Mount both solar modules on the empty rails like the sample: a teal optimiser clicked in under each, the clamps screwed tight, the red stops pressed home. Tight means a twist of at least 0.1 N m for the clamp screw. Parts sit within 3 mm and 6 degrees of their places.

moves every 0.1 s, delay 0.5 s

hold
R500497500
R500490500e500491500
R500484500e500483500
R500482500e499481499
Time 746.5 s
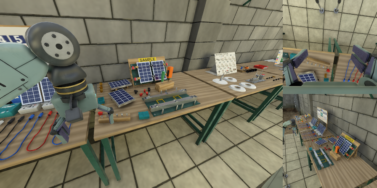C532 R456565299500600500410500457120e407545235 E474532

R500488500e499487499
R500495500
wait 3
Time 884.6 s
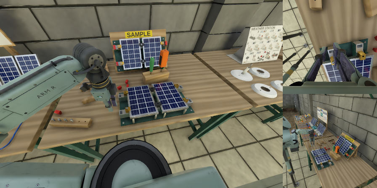C548 R458594313501600500504500600020e407552244 E489549

R444505489e505503482
R458510492e501509490
R473512496
R487508499
R495504500
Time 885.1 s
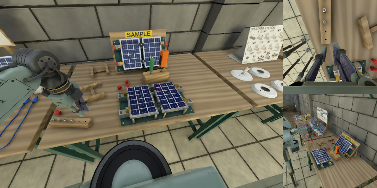C548 R426595307501600499504501600020e410552221 E489549

hold
R500500500
R500500500
hold
hold
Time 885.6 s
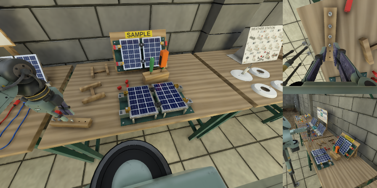C548 R409599304501600499504501600020e411555216 E489549

R500511500
R501521500501500501500
R501520500
R500512500500500500488e500504498
R500507500e500501499
R500503500e500501499
Re500500499
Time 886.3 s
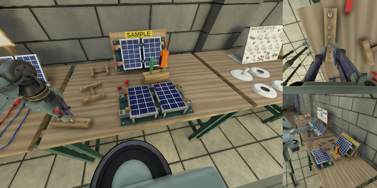C548 R409601304500600499504501600020e411557215 E489549

hold
hold
R500500500500500500497
hold
hold
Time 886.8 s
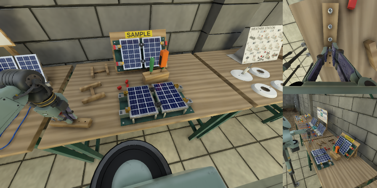C548 R409607304500600500504500600009e411559214 E489549

R500485500
R500470500
R503463501e504479503
R509465502
R526467505
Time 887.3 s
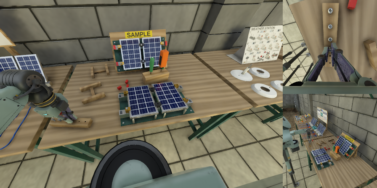C548 R409607304500600500504500600008e411560214 E489549

R544472509e502480512
R557483512e502478516
R562493513e502479520
R566499514e501480526
R565500514e494493536
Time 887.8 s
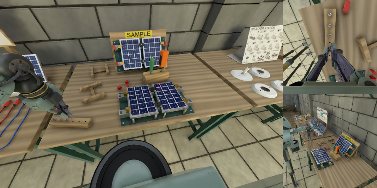C548 R411593304500600500504500600007e412552216 E489549

R565500514e493495543
R566501514e493499552
R565501513e497498558
R567501514e502497565
R566500514e508499571
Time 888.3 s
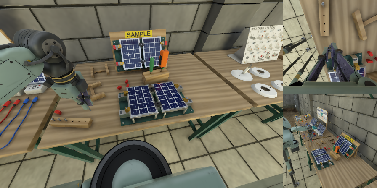C548 R440585310499600500504500600007e413541226 E489549

R566500514e514503575
R565501514e522505577
R566501514e531503575
R564502514e537505571
R561504513e541502560
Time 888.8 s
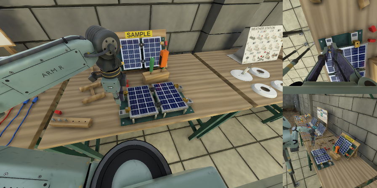C548 R475585317499600500504500600007e412538254 E489549

R548508510e534500542
R531510507e523506528
R516507504e511512518
R507504502e504514512
R502501501
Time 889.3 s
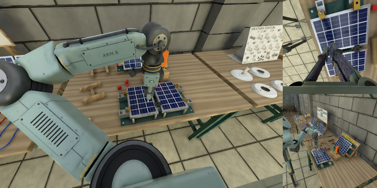C548 R510585323499600500504500600007e426539294 E489549

hold
hold
hold
hold
R494501497
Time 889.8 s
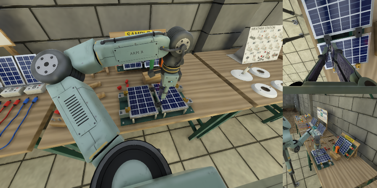C548 R525589326499600500504500600007e438542309 E489549

R489502494
R488502494
R491502495
R495503497
R498503499
R500503500
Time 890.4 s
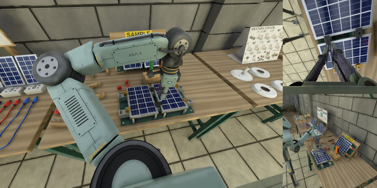C548 R524589326500600500504500600007e437543309 E489549

R500504500
R500506500
R500507500
R500505500
hold
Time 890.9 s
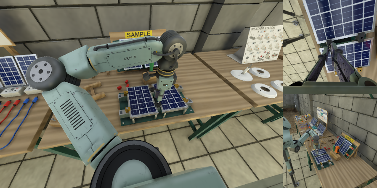C548 R521590324500600500504500600007e433545306 E489549

R500500500501500500500
hold
hold
R500506500
R500513500
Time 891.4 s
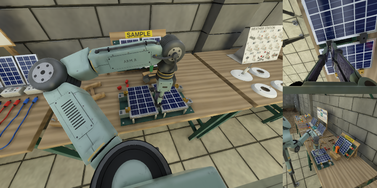C548 R521593324500600500504500600007e433546307 E489549

R500515500e498504500
R500513500
R500510500
R500508500
R500505500
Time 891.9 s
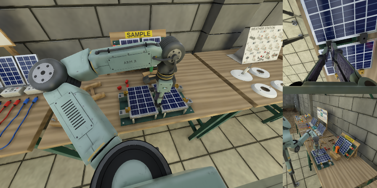C548 R521595324500600501504499600007e433547307 E489549

hold
hold
R501500501500500500513
hold
hold
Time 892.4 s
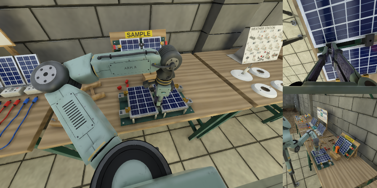C548 R520601324500600501504499600007e432549307 E489549

R500499500
hold
hold
hold
hold
R494491498
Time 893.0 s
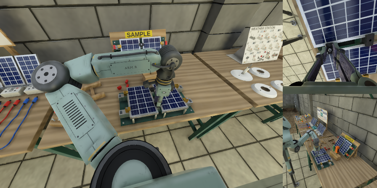C548 R521601324499600501504500600021e433549307 E489549

R485483497
R465485494e473505471
R447492491e461514456
R438497489e458508439
R436499488499500500500e462505430
R435500488e469502424
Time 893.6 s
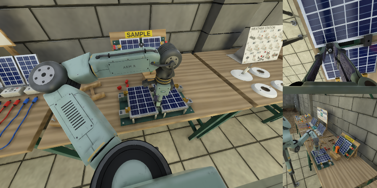C548 R519598323500600501504499600021e432549306 E489549

R434500488e478499422
R434500489e487495422
R434500488e495495426
R434500488e500499434
R435500489e504500443
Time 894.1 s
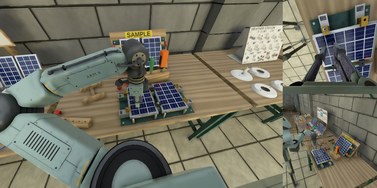C548 R490594319501600501504499600021e413553281 E489549

R435500489e507499451
R434500489e510495458
R433500489e508501466
R434501489e509497473
R436503489e509494479
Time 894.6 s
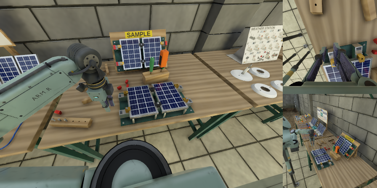C548 R455594313501600500504500600021e406553241 E489549

R438505489e505500486
R452509492e501506492
R469512495
R485509498
R493504500
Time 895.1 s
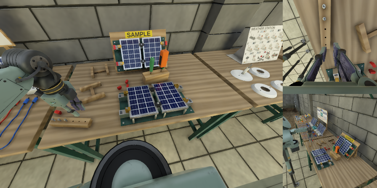C548 R420595307501600500504500600021e411552220 E489549

hold
hold
hold
hold
hold
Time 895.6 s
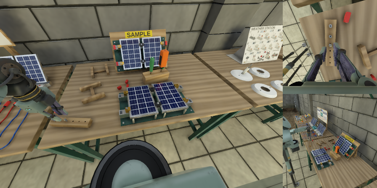C548 R401599304501600500504500600021e411555216 E489549

R500511500
R500521501
R500520501
R500513500500501500487e500503498
R501506499e501499498
R500503500500500500500e500501499
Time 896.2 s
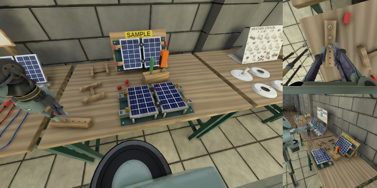C548 R401599304500600500504500600021e411555216 E489549

hold
hold
hold
hold
hold
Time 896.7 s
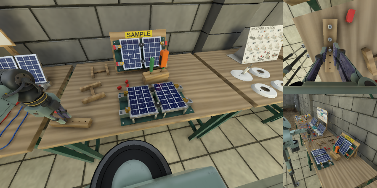C548 R401607304500600500505500600015e411558215 E489549

R500486500
R501471500
R503464501e503482504
R507465503e503481506
R523469510e502480511
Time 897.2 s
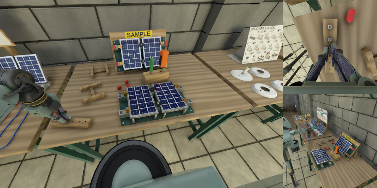C548 R401607304500600500505500600008e411559215 E489549

R540474518e501479517
R552483523e500480522
R557493525e499483525
R560498526e499483530
R559500525e498487534
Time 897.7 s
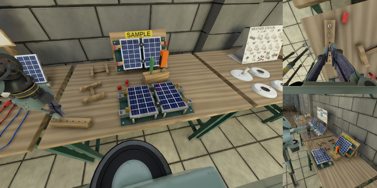C548 R403593305500600500505500600008e412552217 E489549

R559500525e494499543
R560500526e496498547
R560501527e500496552
R559501525e502499555
R560500525e506502560
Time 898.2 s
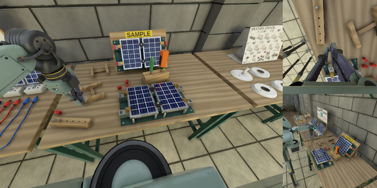C548 R430586316499600500505500600008e412542229 E489549

R559500526e511503562
R558500526e518498560
R561500526e523502563
R559500526e528502559
R559501526e533500555
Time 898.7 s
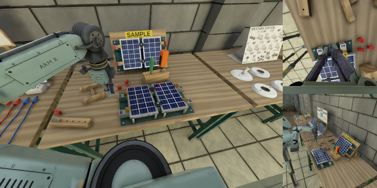C548 R462586329499600500505500600008e412539256 E489549

R559502526e537507556
R556503524
R541506518
R527507513
R514506507
